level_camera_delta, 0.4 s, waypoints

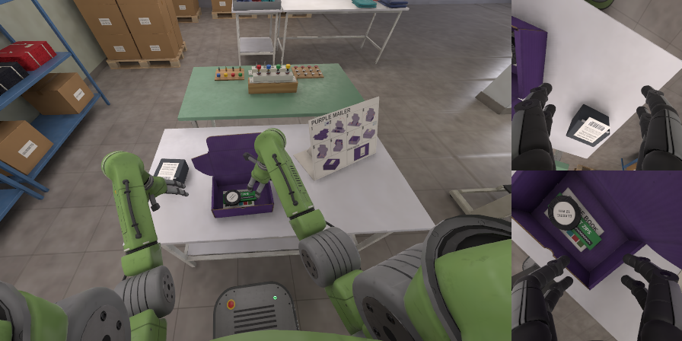R 23 623 398, -8 99 10, 56 -4 83, 77, tips 18 -47 147, 18 47 147, -18 47 147, -18 -47 146. L -341 622 333, 0 99 17, -88 7 -46, 126, tips 18 74 147, 18 -74 147, -18 -74 147, -18 74 147. Base. Head -7 53. Camera 768, 0 80 60, 100 0 0

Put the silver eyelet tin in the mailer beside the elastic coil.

R580511532512547514501t500500500i500500500m500500500r500499500 L500500499500500500499t500500500i500501500m500500500r500500500 B500500500
